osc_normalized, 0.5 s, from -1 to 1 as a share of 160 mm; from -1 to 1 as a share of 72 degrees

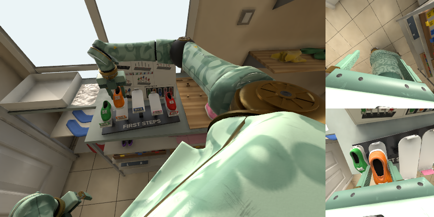R 551 -250 1001, -1 0 -100, -61 -79 1, 46. L 377 167 768, 0 0 -100, 0 -100 0, 110. Base. Head -50 49. Camera 104 -59 1410, 42 -50 -76, -76 -65 0

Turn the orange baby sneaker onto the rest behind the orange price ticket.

[0.007, 0.007, -0.068, 0.000, 0.000, -0.008, 0.34, 0.000, 0.000, 0.000, 0.000, 0.000, 0.000, -1.00, 0.000, 0.000, 0.000, 0.000, 0.000]
